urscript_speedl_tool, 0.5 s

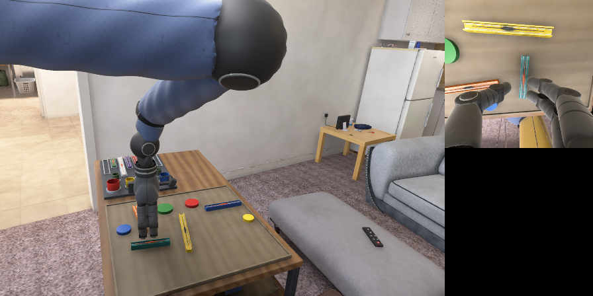R -196 544 739, -1 100 0, 25 0 -97, 30, tips 0 -27 177, 15 25 178, -15 26 179. Base. Camera 616, 2 35 94, 100 -5 0

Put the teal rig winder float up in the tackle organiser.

speedl(in_tool([0.001, 0.017, 0.033, -0.01, 0.01, -0.05]), a=5)
rq_move(205)
set_thumb([0.000, 0.000, 0.000])
set_index([0.000, 0.000, 0.000])
set_middle([0.000, 0.000, 0.000])
set_base([0.000, 0.000, 0.000])
